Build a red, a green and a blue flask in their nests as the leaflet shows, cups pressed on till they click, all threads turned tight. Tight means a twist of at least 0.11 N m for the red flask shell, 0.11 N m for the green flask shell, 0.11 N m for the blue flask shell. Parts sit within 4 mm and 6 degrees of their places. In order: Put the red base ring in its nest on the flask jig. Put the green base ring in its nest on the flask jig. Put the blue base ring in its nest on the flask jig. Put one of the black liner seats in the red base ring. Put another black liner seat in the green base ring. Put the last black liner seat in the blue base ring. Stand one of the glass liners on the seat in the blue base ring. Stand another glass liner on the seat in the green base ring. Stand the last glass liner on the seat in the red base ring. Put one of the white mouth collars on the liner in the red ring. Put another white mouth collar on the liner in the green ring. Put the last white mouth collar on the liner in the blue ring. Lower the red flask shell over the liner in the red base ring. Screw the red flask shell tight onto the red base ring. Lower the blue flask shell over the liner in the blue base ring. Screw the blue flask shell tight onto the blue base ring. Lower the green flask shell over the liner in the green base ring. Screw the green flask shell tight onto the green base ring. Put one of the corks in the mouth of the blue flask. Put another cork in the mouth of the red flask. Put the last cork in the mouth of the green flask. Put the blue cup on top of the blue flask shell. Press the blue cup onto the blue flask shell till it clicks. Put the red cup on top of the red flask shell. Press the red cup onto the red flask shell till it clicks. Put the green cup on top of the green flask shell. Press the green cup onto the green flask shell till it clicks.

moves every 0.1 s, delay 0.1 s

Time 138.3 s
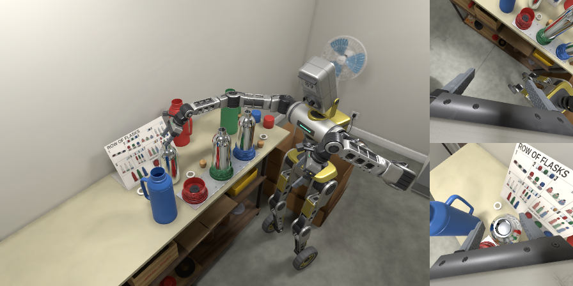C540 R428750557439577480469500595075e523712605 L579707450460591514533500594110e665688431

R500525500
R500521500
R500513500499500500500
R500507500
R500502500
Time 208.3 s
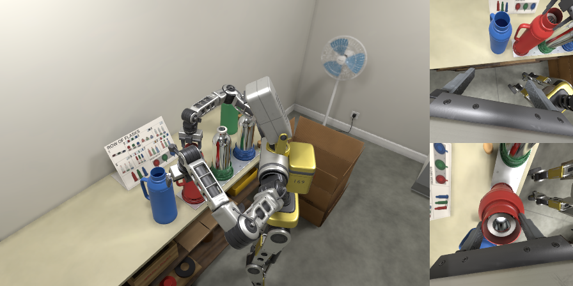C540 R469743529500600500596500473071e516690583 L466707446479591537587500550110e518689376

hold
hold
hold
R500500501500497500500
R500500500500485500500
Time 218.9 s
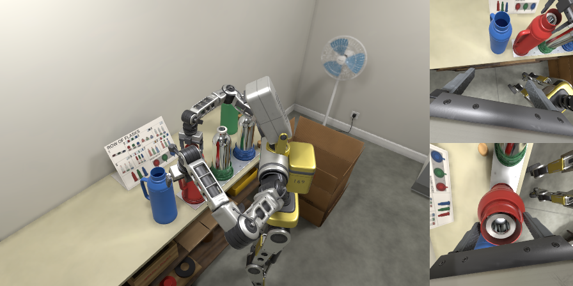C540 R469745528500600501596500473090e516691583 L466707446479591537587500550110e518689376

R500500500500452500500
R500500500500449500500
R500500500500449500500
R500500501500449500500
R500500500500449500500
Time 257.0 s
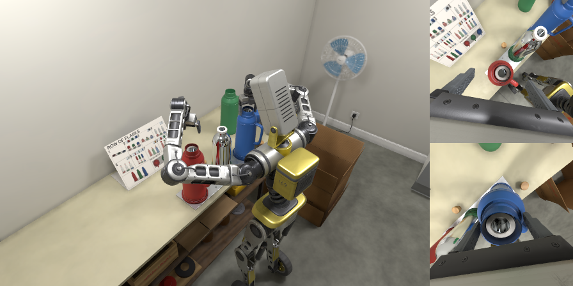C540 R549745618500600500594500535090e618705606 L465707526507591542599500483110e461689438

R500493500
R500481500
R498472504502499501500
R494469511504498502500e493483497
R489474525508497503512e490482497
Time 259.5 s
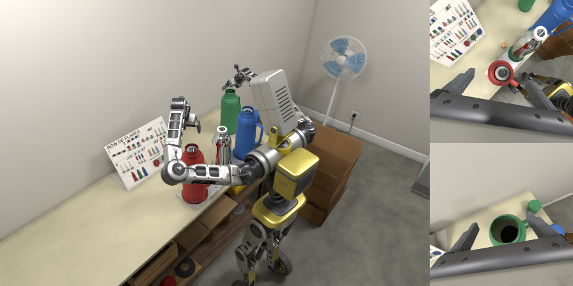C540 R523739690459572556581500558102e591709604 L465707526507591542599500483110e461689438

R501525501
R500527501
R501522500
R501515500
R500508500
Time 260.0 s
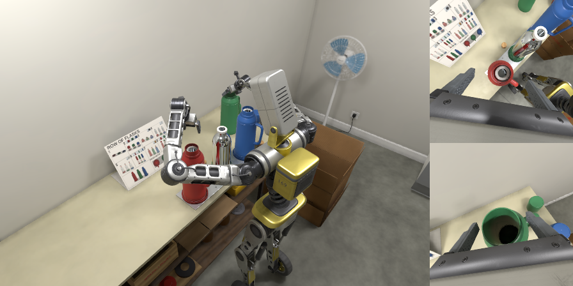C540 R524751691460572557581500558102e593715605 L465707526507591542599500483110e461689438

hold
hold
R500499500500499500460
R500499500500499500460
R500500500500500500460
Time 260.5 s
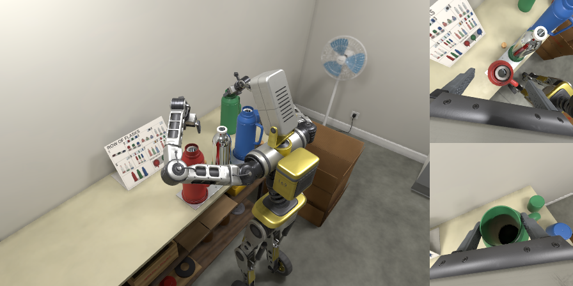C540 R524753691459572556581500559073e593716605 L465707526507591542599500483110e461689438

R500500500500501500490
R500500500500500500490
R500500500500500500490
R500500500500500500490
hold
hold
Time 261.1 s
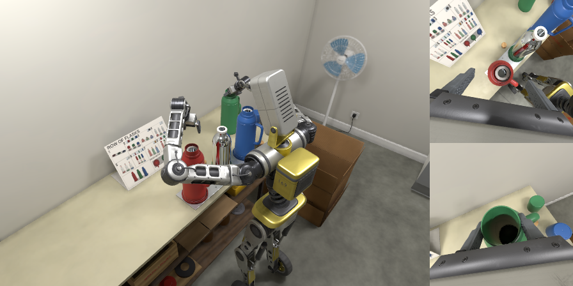C540 R524753691459572557581500559071e593716605 L465707526507591542599500483110e461689438

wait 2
R500488500
R500474498
R496462490500496501500
R493459480501491501500
R490458471501489500500
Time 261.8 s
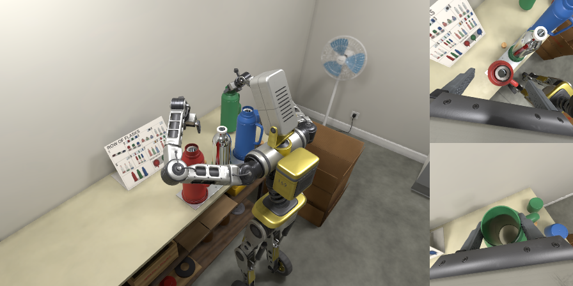C540 R523744689458572555580500560071e594712605 L465707526507591542599500483110e461689438

R489459466500489500500
R487460462500488500500
R487461461500488500500
R488461461500489501500
R488461460500489501500
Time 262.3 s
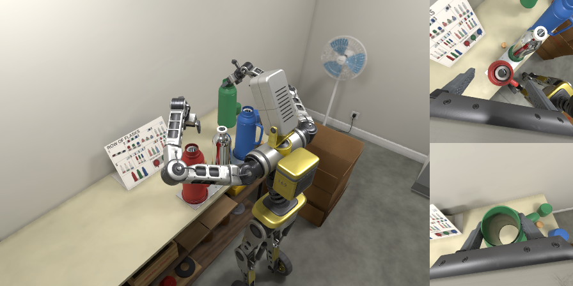C540 R517722671448572546565499576071e602703606 L465707526507591542599500483110e461689438

R489462460500489500500e503481496
R488463460500490500500
R489463460500490500500
R490462460500491500500
R491461460501491501500
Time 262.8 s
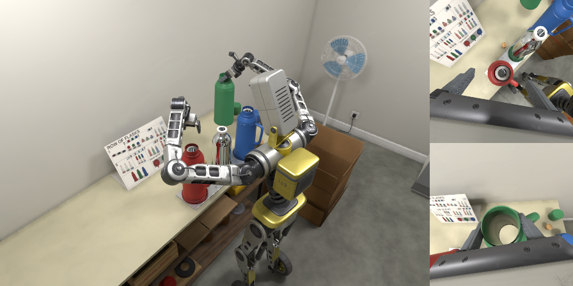C540 R511702649440572534549500587071e603694604 L465707526507591542599500483110e461689438

R491462460501492501500
R493462461500493500500
R494461461500493500500
R495461460500493500500
R497462460500494500500
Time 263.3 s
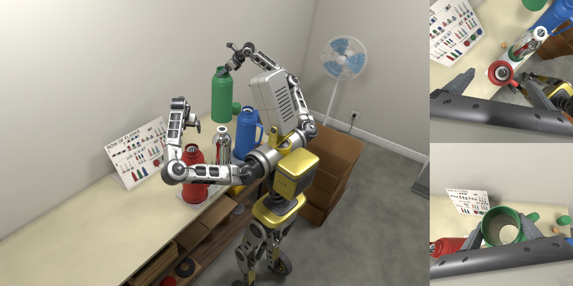C540 R506681628435572525536500593071e599684599 L465707526507591542599500483110e461689438

R499463460500495501500
R500464459501495501500
R502467457501495500500
R503472453500496500500
R503480450500496501500
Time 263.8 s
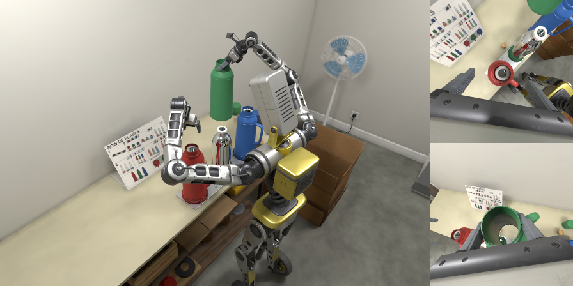C540 R506662605433572519526499596071e594672591 L465707526507591542599500483110e461689438

R503488448500496501500
R502497451500497500500
R500503456500497500500
R499505467
R500505479500499500500
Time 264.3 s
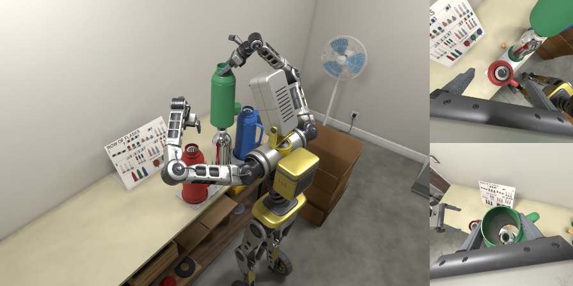C540 R506657579431571515521500598071e594667587 L465707526507591542599500483110e461689438

R500503490
hold
hold
hold
R500508500500499499500
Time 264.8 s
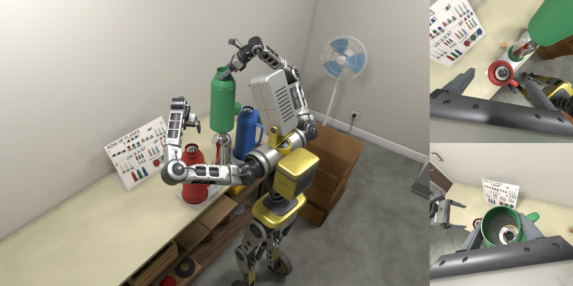C540 R506658573431571514520500598071e594667586 L465707526507591542599500483110e461689438

R500517500
R499525501500500499500
R499529501
R500536500e509513513
R501541500500500499500
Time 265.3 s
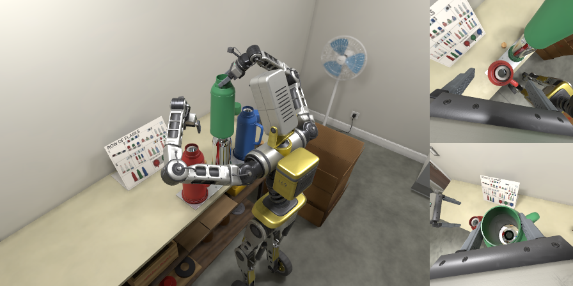C540 R506668573432572514519499598071e596671591 L465707526507591542599500483110e461689438

R501546500
R500549500
R500550500
R501550500
R501550500
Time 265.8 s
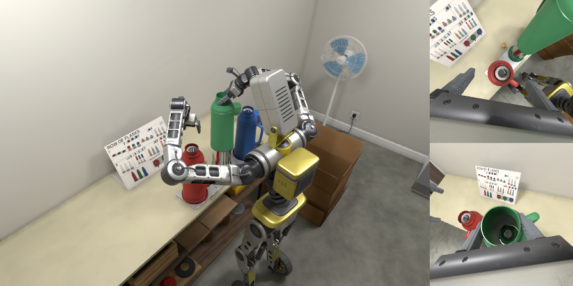C540 R506696573432572514519499598071e601682599 L465707526507591542599500483110e461689438

R501550500
R501547500e505518507
R501542500
R501535500
R500528500
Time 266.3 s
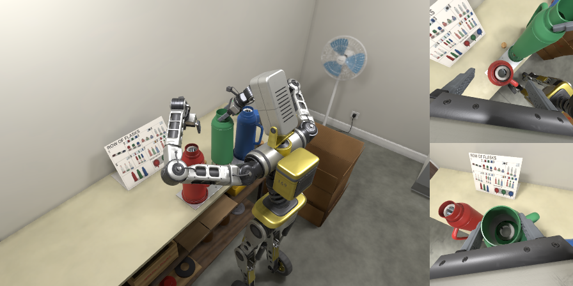C540 R506721573432572514519499598071e603693603 L465707526507591542599500483110e461689438

R500520500
R501513500
R501505500
hold
R500500500
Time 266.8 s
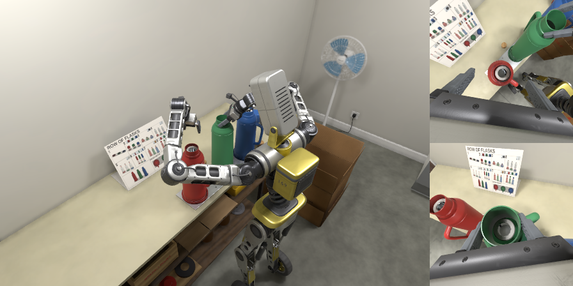C540 R506729573432573513519500598071e604698605 L465707526507591542599500483110e461689438

hold
R500500500501500500500
R500501500501500501500
R499504499
R499507499
R500508499
R500506500
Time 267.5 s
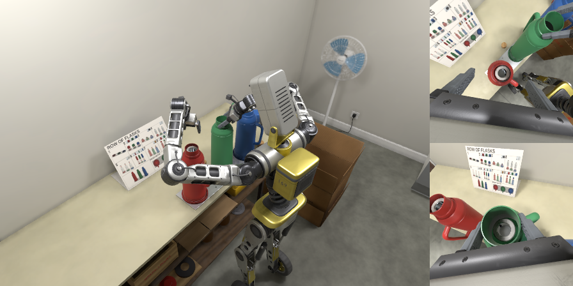C540 R506731573432572514519499598071e603699605 L465707526507591542599500483110e461689438

hold
hold
hold
R501505500
R501511500
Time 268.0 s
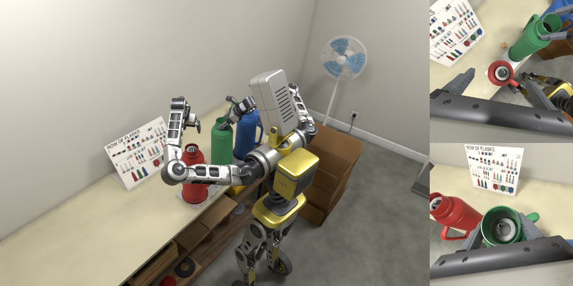C540 R506733573432572514519499598071e603700605 L465707526507591542599500483110e461689438

R500515500
R500515501
R500515500501500500500e500504501
R500512500
R501507500
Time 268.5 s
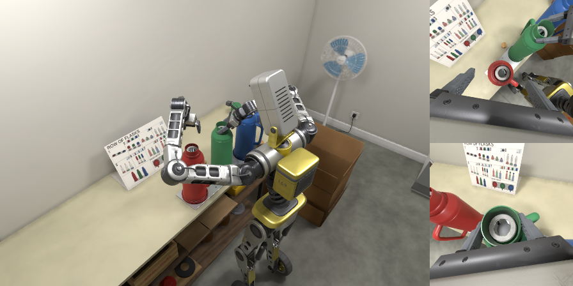C540 R506741573432572514519499598071e603704606 L465707526507591542599500483110e461689438

hold
hold
hold
R500501500501500500527
hold
R499501500
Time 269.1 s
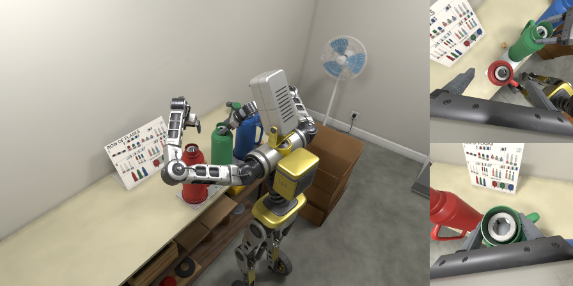C540 R506742573431571514519500598077e603704606 L465707526507591542599500483110e461689438

hold
R500500500500500497500
R500499500499500494500
R500499500498500490500
R500499501497500485500
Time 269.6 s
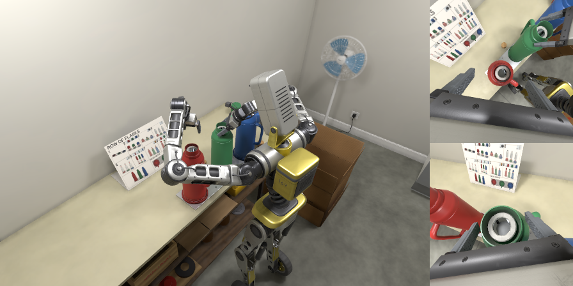C540 R506742573435574514519499598098e602703606 L465707526507591542599500483110e461689438

R500498500496500483500
R500498499496500482500
R502499499497500482500
R503501499497500482500
R503502499497501482500
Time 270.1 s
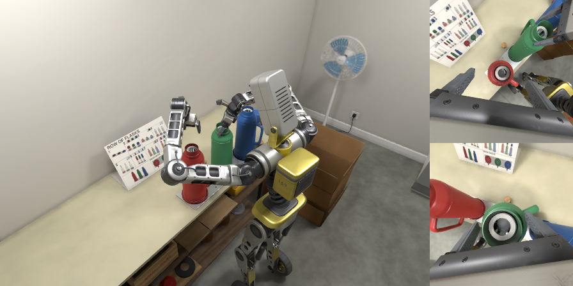C540 R506742573460591508519499598098e592697602 L465707526507591542599500483110e461689438

R504502500497501482500
R504502499497500483500
R504502499497500484500
R504501499497500487500
R503501500498500491500
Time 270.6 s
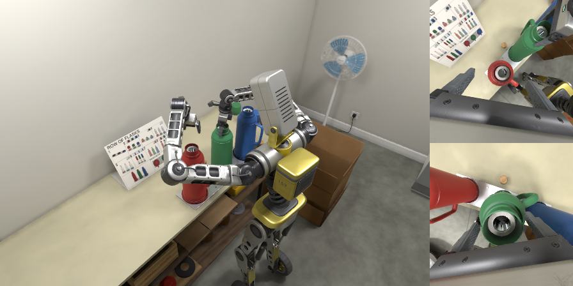C540 R508743573492600502519499598098e580695597 L465707526507591542599500483110e461689438

R501501500500492495500
R500501500500479498500
R500500500500465500500
R500500500500455500500
R500500500500449500500
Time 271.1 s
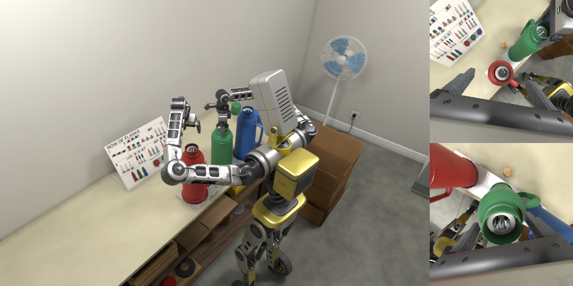C540 R509743572500600500490500599098e576696596 L465707526507591542599500483110e461689438

R500500500500447500500e499503501
R500500500500447500500
R500500500500448499500
R500501500500448499500
R500500500500447500500
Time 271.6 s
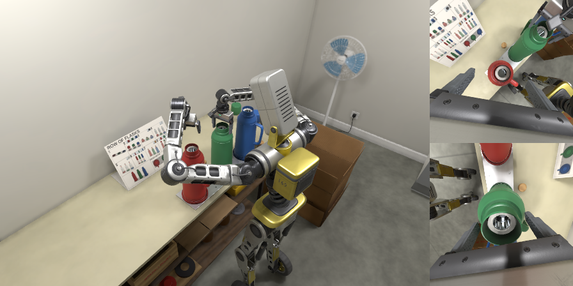C540 R509743572500600501412500548098e576699596 L465707526507591542599500483110e461689438

R500500500499451500500
R500500500500459500500
R500500500500471500500
R500500500
R500500500500497499500
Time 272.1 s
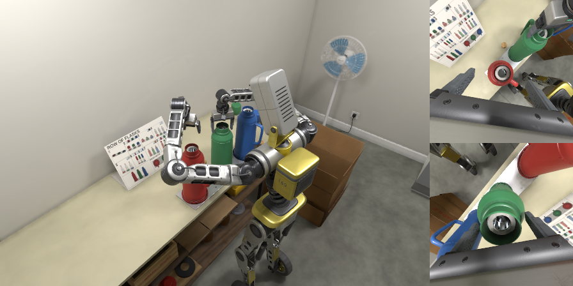C540 R509743572500600501405500470098e575701597 L465707526507591542599500483110e461689438

R500500500
hold
hold
R500499501500500501500
R501499501500500501460
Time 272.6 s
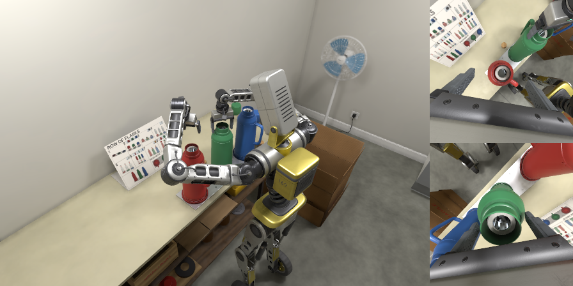C540 R509743572501600501405501467098e575701596 L465707526507591542599500483110e461689438

R501500501500500500460
R500500500500500500460
R500500500500500500490
R500500500500508500490
R500501500500521500490
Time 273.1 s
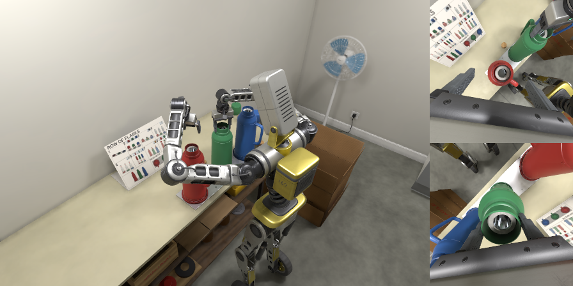C540 R509743573500600501405500469071e576701597 L465707526507591542599500483110e461689438

R500501500500535500490
R500501500500545500500
R500501500500549501500
R500501500500550501500e504493500
R499501500500551501500
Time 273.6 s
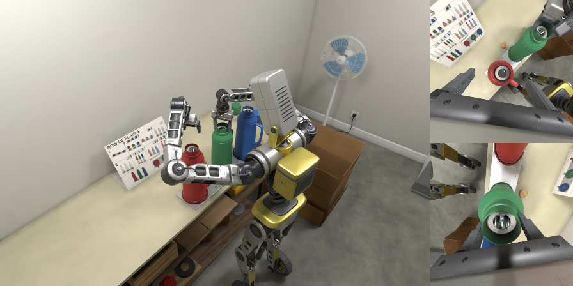C540 R509743573500600500409500541071e576700596 L465707526507591542599500483110e461689438

R499501500500551501500
R499501500500551501500
R499501500500551501500
R499501500500551501500
R499501500501551501500
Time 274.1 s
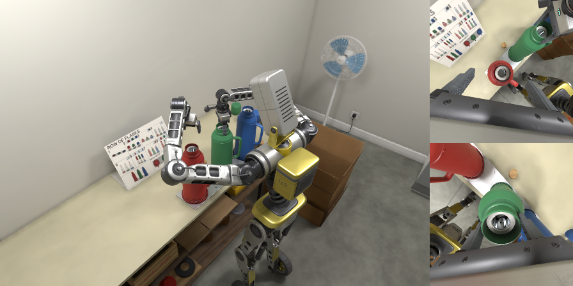C540 R509743573501600500481500598071e576697596 L465707526507591542599500483110e461689438

R499501500501551501500
R499501501501551501500
R500501501501551501500e502490498
R500501501501551500500
R499501501501551500500
